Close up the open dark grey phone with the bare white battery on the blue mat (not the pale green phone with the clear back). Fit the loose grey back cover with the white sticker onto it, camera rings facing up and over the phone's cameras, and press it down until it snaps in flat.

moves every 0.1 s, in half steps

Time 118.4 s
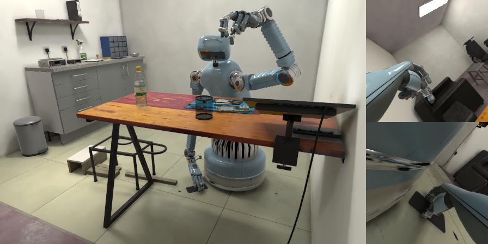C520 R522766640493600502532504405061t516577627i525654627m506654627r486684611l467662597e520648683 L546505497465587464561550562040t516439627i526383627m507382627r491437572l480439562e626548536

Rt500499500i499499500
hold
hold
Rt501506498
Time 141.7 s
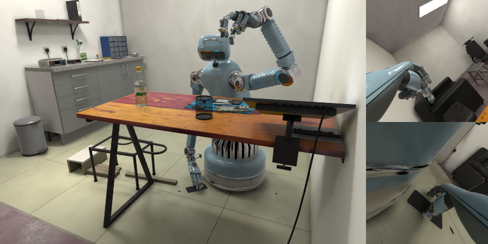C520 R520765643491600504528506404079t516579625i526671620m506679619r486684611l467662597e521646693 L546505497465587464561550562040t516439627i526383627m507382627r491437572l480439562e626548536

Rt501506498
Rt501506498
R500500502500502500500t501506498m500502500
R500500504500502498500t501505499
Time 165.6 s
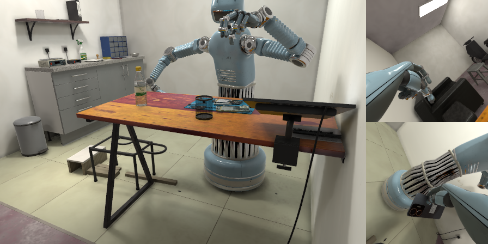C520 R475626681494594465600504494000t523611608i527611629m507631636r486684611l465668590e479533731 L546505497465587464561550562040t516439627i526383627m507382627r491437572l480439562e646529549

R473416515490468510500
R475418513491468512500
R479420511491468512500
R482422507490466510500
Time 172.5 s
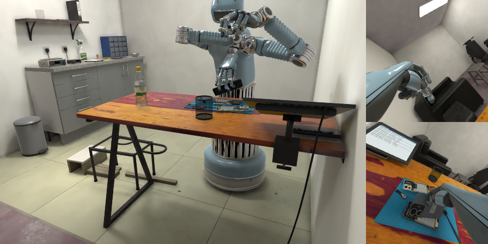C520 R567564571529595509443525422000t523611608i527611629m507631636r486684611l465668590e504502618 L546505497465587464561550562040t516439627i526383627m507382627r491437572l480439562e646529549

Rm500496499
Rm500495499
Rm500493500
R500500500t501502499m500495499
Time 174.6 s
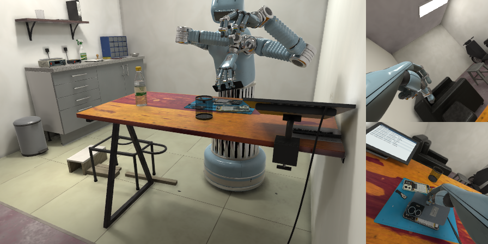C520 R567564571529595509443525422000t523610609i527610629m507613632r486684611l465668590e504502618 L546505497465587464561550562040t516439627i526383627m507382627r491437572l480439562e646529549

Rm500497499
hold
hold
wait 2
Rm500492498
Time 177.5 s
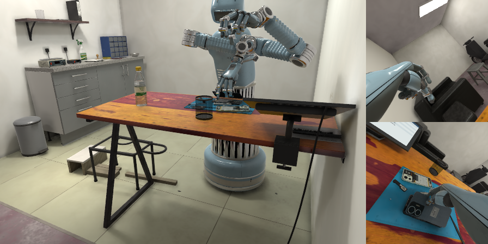C520 R567577569518597518436526428000t523610609i527610629m507612631r486684611l465668590e513506613 L546505497465587464561550562040t516439627i526383627m507382627r491437572l480439562e646529549

R502502500
R502504498
R502506498
R502506498
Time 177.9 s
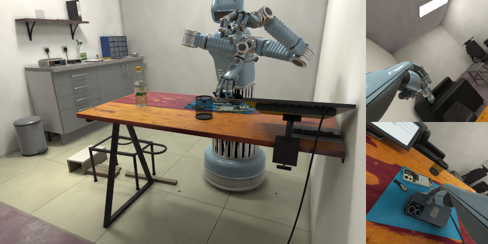C520 R567578569518597518436526428000t523610609i527610629m507612631r486684611l465668590e514506613 L546505497465587464561550562040t516439627i526383627m507382627r491437572l480439562e646529549

R502506498
R502506500
hold
R500502502
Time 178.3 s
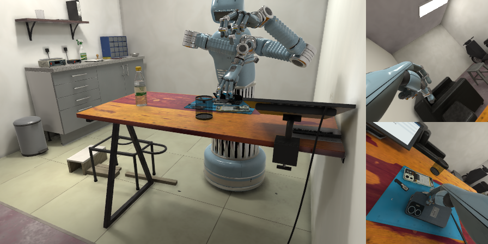C520 R567579569518597518436526428000t523610609i527610629m507612631r486684611l465668590e514507612 L546505497465587464561550562040t516439627i526383627m507382627r491437572l480439562e646529549

hold
R500500500
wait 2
Rt499500500i500507500m500507500
Ri500509501m500508501
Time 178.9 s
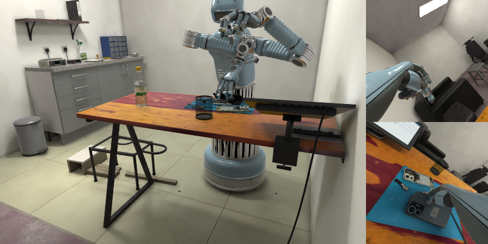C520 R567579568518597518436526428000t523610609i527611629m507613631r486684611l465668590e514507612 L546505497465587464561550562040t516439627i526383627m507382627r491437572l480439562e646529549

Ri499509501m500509501
Rt501500500i500508500m500508500
Rm500503499
Ri501499499m500499499
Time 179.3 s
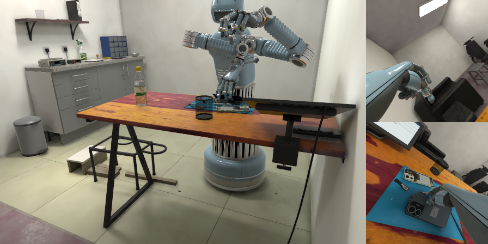C520 R567579568518597518436526428000t523610609i526622630m507623631r486684611l465668590e514507612 L546505497465587464561550562040t516439627i526383627m507382627r491437572l480439562e646529549

Ri500497499m500498498
Ri499497499m499500498
Ri498498499m499501498
Ri499499499m499501498
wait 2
R500500500
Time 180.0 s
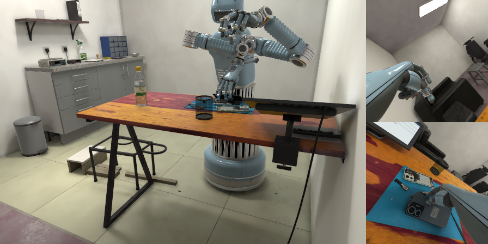C520 R567579568518597518436526428000t523610609i525619628m506622628r486684611l465668590e514507612 L546505497465587464561550562040t516439627i526383627m507382627r491437572l480439562e646529549

R498502500
R498504498
R496504496
R496506494
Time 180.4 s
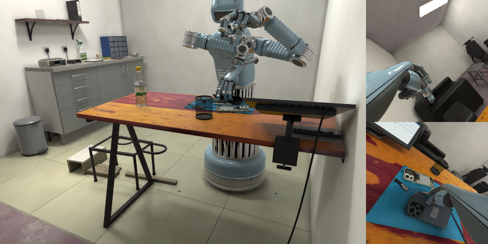C520 R567580568518597518436526428000t523610609i525619628m506622628r486684611l465668590e514508612 L546505497465587464561550562040t516439627i526383627m507382627r491437572l480439562e646529549

R496504494t499500500
R496502494
R496502492i499500499
R494502492r499501501
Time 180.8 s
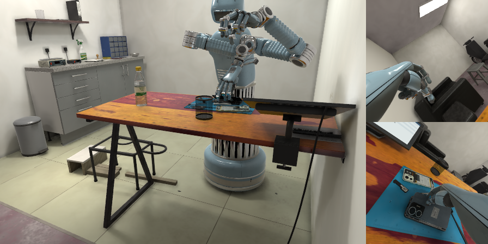C520 R566580566518597518436526428000t522610609i525619628m506622628r486684610l465668590e514508612 L546505497465587464561550562040t516439627i526383627m507382627r491437572l480439562e646529549

R494502494r498500502 L500500500
R494502496i499501500r497498503
R496504496t501500500i500501500r497496503
hold
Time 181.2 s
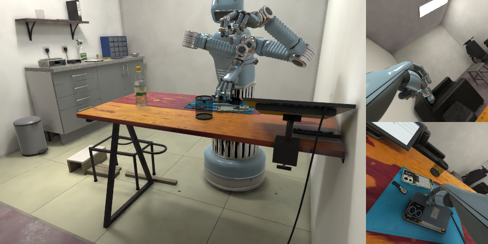C520 R565580565517597518436525428000t522610609i524619627m506622628r484685611l465668590e514508612 L546505497465587464561550562040t516439627i526383627m507382627r491437572l480439562e646529549

Rt502500500i501500500r499498501
hold
hold
R500502502500502498500t499500500
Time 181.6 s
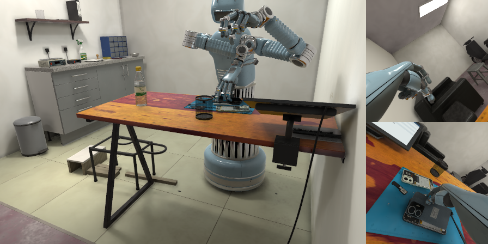C520 R565580564517597517435524428000t524610609i525620627m506622628r484684611l465668590e515508612 L546505497465587464561550562040t516439627i526383627m507382627r491437572l480439562e646529549

R500500502498502498500t498500500
R502500504494500500500t497500500
R502500508490498504500t497500500
R504502508488498507500
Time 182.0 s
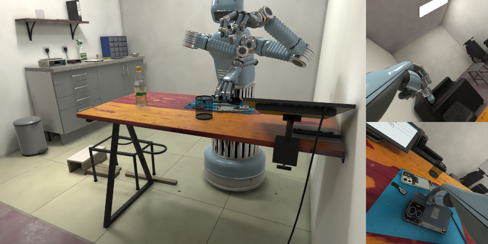C520 R565581565515598511435518426000t521610609i525620627m506622628r483683612l465668590e515507612 L546505497465587464561550562040t516439627i526383627m507382627r491437572l480439562e646529549

R504504508486498507500
R506504510484498509500t502500500i500499501
R504504510484498509500t504500500i500498501
R504506508484498509500e514512495
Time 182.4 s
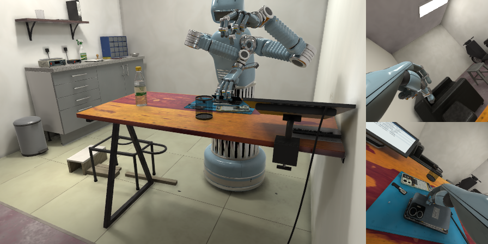C520 R566582566508600499435504424000t523610609i525619628m506622628r483683612l465668590e518507611 L546505497465587464561550562040t516439627i526383627m507382627r491437572l480439562e646529549

R502506506484500509500t504500500i499497501e514522495
R502506506486500507500t502500500i499497500e510524496
R502504504488500505500t501500500e510524496
R502504502490500506500t498501500i499497499e504522498
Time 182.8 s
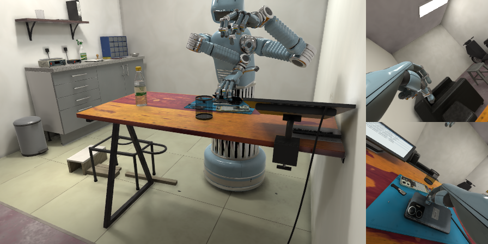C520 R566582566503599490436494424000t525609609i525619628m506622628r483683612l465668590e521512610 L546505497465587464561550562040t516439627i526383627m507382627r491437572l480439562e646529549

R500504500494500504500
R498502498e500512500
R496502496t498501499i501500499
R494502494
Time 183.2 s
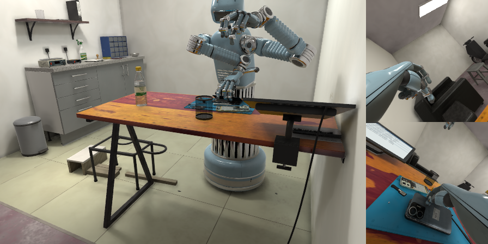C520 R566583566502599487436491424000t522609610i525620627m506622628r483683612l465668590e521515610 L546506497465587464561550562040t516439627i526383627m507382627r491437572l480439562e646529549

R494502494t498502499i502499499
R494502496
R496502498i501497500
R498502498t500500501i500495500
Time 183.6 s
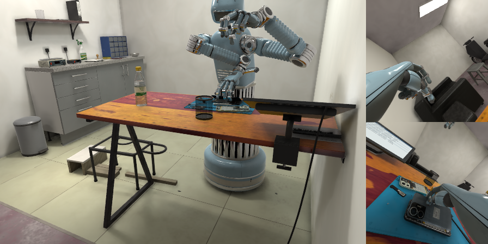C520 R565583565502599487436491424000t522610609i526621627m506622628r483683612l465668590e520514610 L546505497465587464561550562040t516439627i526383627m507382627r491437572l480439562e646529549

hold
R498502500
Rt501500500i498497500
Rt502500500i497496500
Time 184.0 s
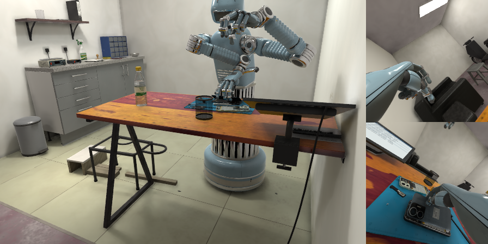C520 R565582565502599487436491424000t522610610i525621628m506622628r483683612l465668590e520514610 L546505497465587464561550562040t516439627i526383627m507382627r491437572l480439562e646529549

R498502498502500498500i497495500
R500498500506500496500t503500500i498493499
R500498500512500495500
R500496500514500495500i500494499
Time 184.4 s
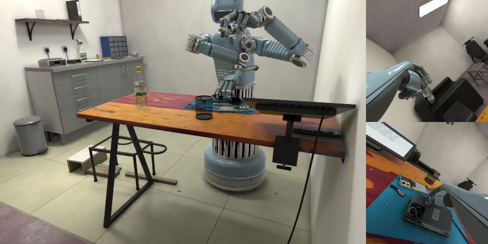C520 R565582565504600492436497424000t524609611i524618627m506622628r483683612l465668590e518514611 L546505497465587464561550562040t516439627i526383627m507382627r491437572l480439562e646529549

R500496500510500494500
R500496500508500494500e496484502
Rt497502499i502505501
Ri503506501
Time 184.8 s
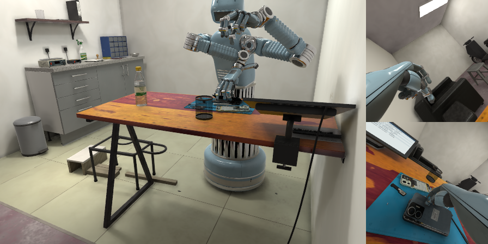C520 R565581565508600499436504424000t523609611i525619627m506622628r483683612l465668590e517511611 L546505497465587464561550562040t516439627i526383627m507382627r491437572l480439562e646529549

Rt496501499i503507501
hold
Rt499500500i500499500
Rt501498502i498496500
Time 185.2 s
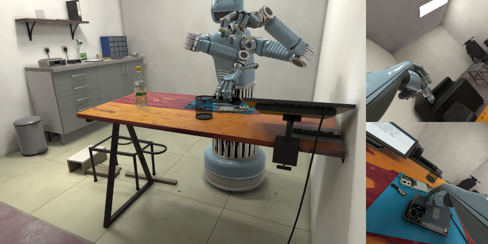C520 R565581565508600499436504424000t520610610i527623628m506622628r483683612l465668590e517511611 L546505497465587464561550562040t516439627i526383627m507382627r491437572l480439562e646529549

hold
Rt502499502
Rt502498502i498496499
Rt503498502
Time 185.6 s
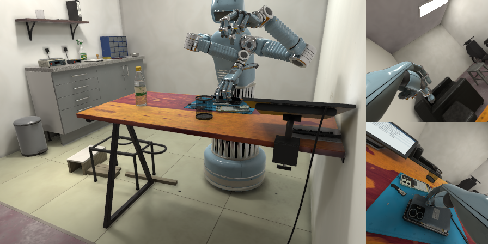C520 R565581565508600499436504424000t522608613i525620628m506622628r483683612l465668590e517511611 L546505497465587464561550562040t516439627i526383627m507382627r491437572l480439562e646529549

Ri498496499
Rt502498501
Rt501499501
Rt500499501i500497499
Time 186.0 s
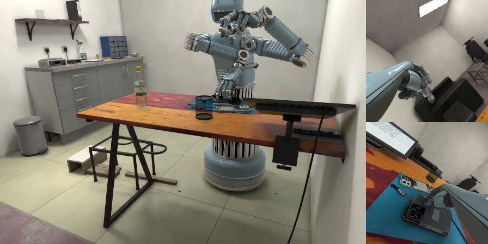C520 R565581565508600499436504423000t523606614i524619627m506622628r483683612l465668590e517511611 L546505497465587464561550562040t516439627i526383627m507382627r491437572l480439562e646529549

hold
Rt497500500i501500500
Rt496500500i502500500
Rt496500500
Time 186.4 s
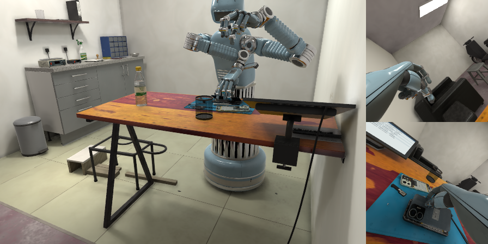C520 R565581565508600499436504423000t521606614i525620628m506622628r483683612l465668590e517511611 L547505497465587464561550562040t516439627i526383627m507382627r491437572l480439562e646529549

Rt497500500i502498500
R498500500502500498500i501496500
R500496500506500496500t501499501i499495500
R498494500508500496500
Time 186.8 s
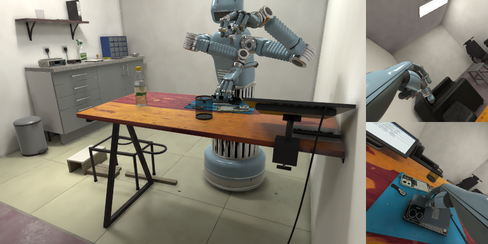C520 R565580565510599502436508424000t519606614i526618628m506622628r483683612l465668590e516511612 L546505497465587464561550562040t516439627i526383627m507382627r491437572l480439562e646529549

R498492500508500496500t503499501i497500500
R500494500506500496500t504499501i498503500
Rt504499501i498505499
Rt502499501i500503500
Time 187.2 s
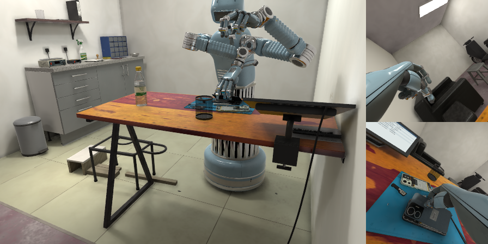C520 R565580565512599506436512424000t523605615i524620627m506622628r483683612l465668590e515510612 L546505497465587464561550562040t516439627i526383627m507382627r491437572l480439562e646529549

Rt499500500i501500500
Rt497500500i501508500m500507500
hold
hold
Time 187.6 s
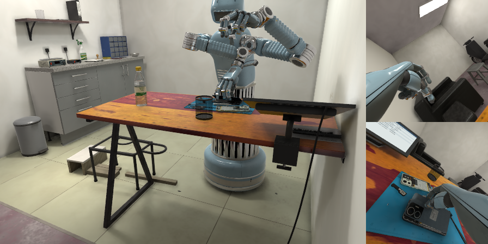C520 R565580565512599506436512424008t521604615i525628627m506628628r483683612l465668590e515510612 L546505497465587464561550562040t516439627i526383627m507382627r491437572l480439562e646529549

hold
hold
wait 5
Ri500506500m500508500
hold
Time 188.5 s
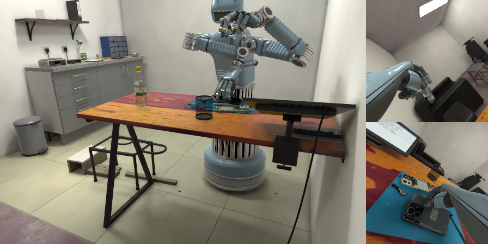C520 R565580565512599506436512424013t521604615i525632627m506633628r483683612l465668590e515510612 L546505497465587464561550562040t516439627i526383627m507382627r491437572l480439562e646529549

Ri500505500
Ri500503500
hold
hold
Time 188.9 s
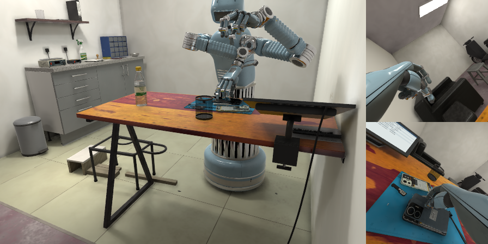C520 R565580565512599506436512424016t521604615i525636627m506637627r483683612l465668590e515510612 L546505497465587464561550562040t516439627i526383627m507382627r491437572l480439562e646529549

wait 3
R500502502
R500506502
R500508502
R500506502
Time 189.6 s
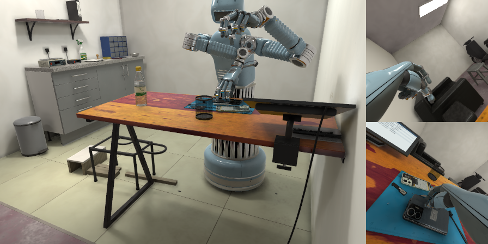C520 R565581565512599506436512424016t521604615i525636627m506637627r483683612l465668590e515511612 L546505497465587464561550562040t516439627i526383627m507382627r491437572l480439562e646529549

R500504502
hold
hold
hold
R502498502
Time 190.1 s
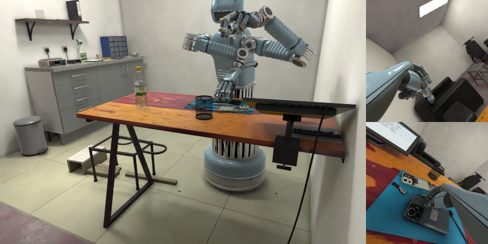C520 R565581565512599505436512424016t521604615i525636627m506637627r483683612l465668590e515511612 L546505497465587464561550562040t516439627i526383627m507382627r491437572l480439562e646529549

hold
R504498502
hold
R502500502
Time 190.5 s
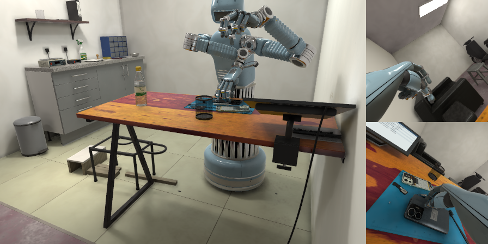C520 R566581566512599506436512424016t521604615i525636627m506637627r483683612l465668590e515511612 L546505497465587464561550562040t516439627i526383627m507382627r491437572l480439562e646529549

hold
hold
hold
R498500500498500502500
R498502498494500504500
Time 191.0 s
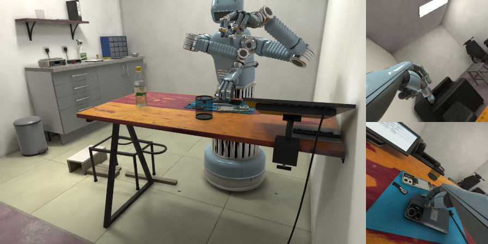C520 R566581566511599504436510424016t521604615i525636627m506637627r483683612l465668590e515511612 L546505497465587464561550562040t516439627i526383627m507382627r491437572l480439562e646529549

R498502496494500504500
R498504496494500504500
R498506498492500504500
R498506498492500504500
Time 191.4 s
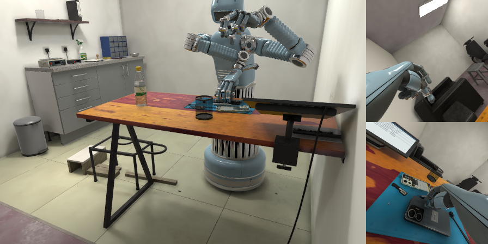C520 R565583564508600499436504423016t521604615i525636627m506637627r483683612l465668590e517512611 L546505497465587464561550562040t516439627i526383627m507382627r491437572l480439562e646529549

R498506498494500504500
R498506498494500504500
R498504498494500504500
R498502498
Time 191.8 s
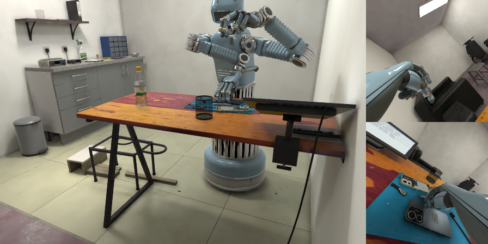C520 R565584564506600495436499423016t521604615i525636627m506637627r483683612l465668590e518512611 L546505497465587464561550562040t516439627i526383627m507382627r491437572l480439562e646529549

R498500498
hold
hold
hold
R500490502t496463511i500477500m500480499r505444513l505471517
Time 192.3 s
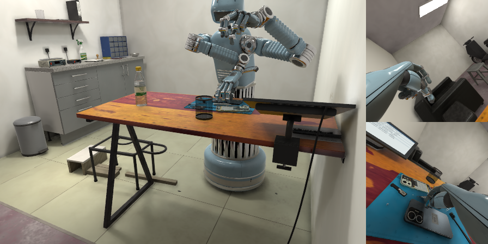C520 R565584563506600495436499423016t521604615i525636627m506637627r483683612l465668590e518512611 L546505497465587464561550562040t516439627i526383627m507382627r491437572l480439562e646529549

R500480502t496464511r505435511l507453517
R498480502t497468508m500481500r504448504
R494484504500500502500t499487502r501480498
R490490508502500502500i500499500r501493499l501494499
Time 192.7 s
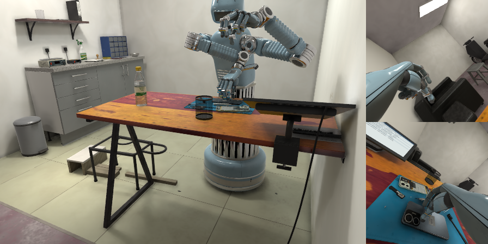C520 R564580564505600495436499423031t517567627i525614627m506615627r488618623l472621607e517510611 L546505497465587464561550562040t516439627i526383627m507382627r491437572l480439562e646529549

R490492510r500496499l501496499e494480504
R488494509502500502500e500474502
R488496509e500476502
R486500509504500502500
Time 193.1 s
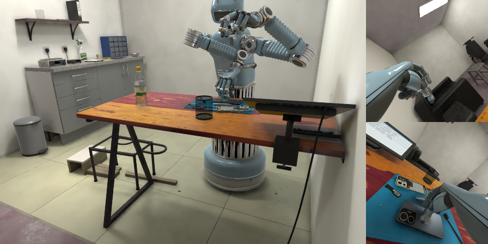C520 R561579566504600496436499423032t517565627i525614627m506613627r488614622l472618607e516505612 L546506497465587464561550562040t516439627i526383627m507382627r491437572l480439562e646529549

R486498509
R490500508
R494502506502502502500
hold
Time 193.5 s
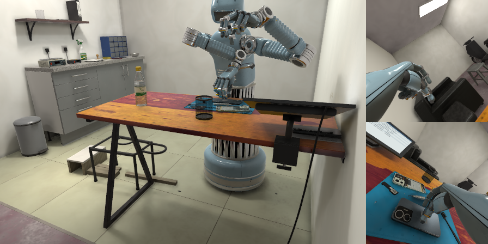C520 R559579567503600498436500424032t517565627i525614627m506613627r488614622l472617606e515504612 L546505497465587464561550562040t516439627i526383627m507382627r491437572l480439562e646529549

R500500502
hold
hold
R500506500
R500512500
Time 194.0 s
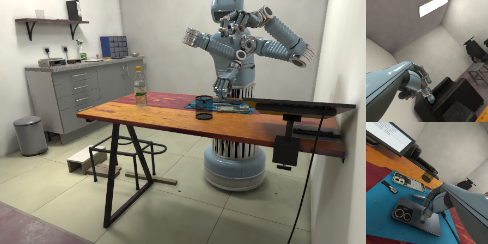C520 R559580567502600498435500424032t517565627i525614627m506613627r488614622l472617606e515505612 L546505497465587464561550562040t516439627i526383627m507382627r491437572l480439562e646529549

R500516502
R500518502
R500514500
R500510500
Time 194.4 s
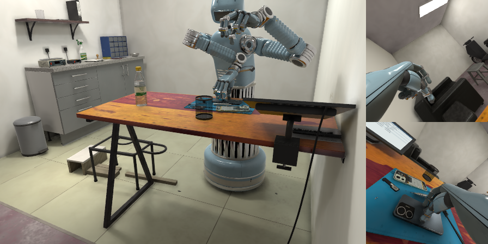C520 R559583567502600498435500424032t517565627i525613627m506613627r488614622l472617606e516507612 L546505497465587464561550562040t516439627i526383627m507382627r491437572l480439562e646529549

Rm500501500
R500508502502502498500t500499500
R502508502502504498500i500501501m500502501
hold
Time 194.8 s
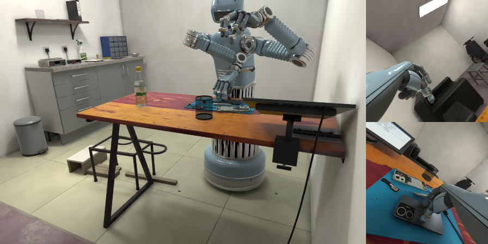C520 R559583567502600497434500425032t516564627i525613627m506613626r488614622l472617606e516507612 L546505497465587464561550562040t516439627i526383627m507382627r491437572l480439562e646529549

R502508502502502500500i500502501
Rt500499499
R500508502m500502502
Ri501502502
Rm501502502
